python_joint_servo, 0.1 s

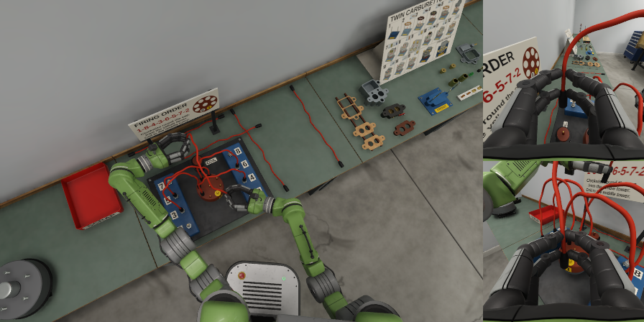R joints -29 -22 72 69 74 -75 65, 464 223 240, 22 94 -26, 97 -23 0, 0, tips 18 -5 145, 18 8 147, -18 13 146, -18 -11 146. L joints 45 30 51 34 125 -121 65, 631 397 344, 64 -75 -15, -76 -65 0, 3, tips 18 10 148, 18 -10 148, -18 -12 146, -18 11 146. Torso joints 620. Base. Camera 223 187 1354, 32 0 -95, 7 -100 3
right.servo_j([-0.511, -0.381, 1.251, 1.211, 1.286, -1.305, 1.129])
right.gripper.move(0.000)
right.move_thumb(0.018, -0.005, 0.145)
right.move_index(0.018, 0.008, 0.147)
right.move_middle(-0.018, 0.013, 0.146)
right.move_ring(-0.018, -0.011, 0.146)
left.servo_j([0.783, 0.521, 0.886, 0.597, 2.188, -2.104, 1.136])
left.gripper.move(0.003)
left.move_thumb(0.018, 0.010, 0.148)
left.move_index(0.018, -0.010, 0.148)
left.move_middle(-0.018, -0.012, 0.146)
left.move_ring(-0.018, 0.011, 0.146)
torso.move(0.620)
base.move(0.000, 0.000, 0.000)

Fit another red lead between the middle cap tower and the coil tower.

right.servo_j([-0.564, -0.335, 1.192, 1.171, 1.237, -1.199, 1.074])
right.move_thumb(0.018, 0.017, 0.133)
right.move_index(0.018, -0.027, 0.125)
right.move_middle(-0.018, -0.018, 0.129)
right.move_ring(-0.018, 0.020, 0.128)
left.servo_j([0.797, 0.542, 0.829, 0.572, 2.165, -2.094, 1.073])
left.gripper.move(0.000)
left.move_thumb(0.018, -0.016, 0.133)
left.move_index(0.018, 0.027, 0.125)
left.move_middle(-0.018, 0.020, 0.128)
left.move_ring(-0.018, -0.019, 0.128)
